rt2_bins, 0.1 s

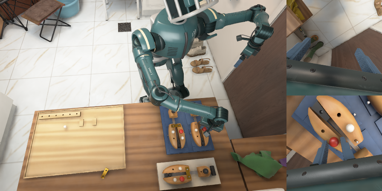R 565 -57 833, 0 0 -100, -76 -65 0, 31. L 318 322 980, -1 0 -100, -39 92 0, 110. Base. Camera 653 -509 1756, -41 21 -89, 43 90 2

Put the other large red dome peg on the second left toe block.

0 121 114 136 128 129 119 177 128 128 128 128 128 128 0 128 128 128
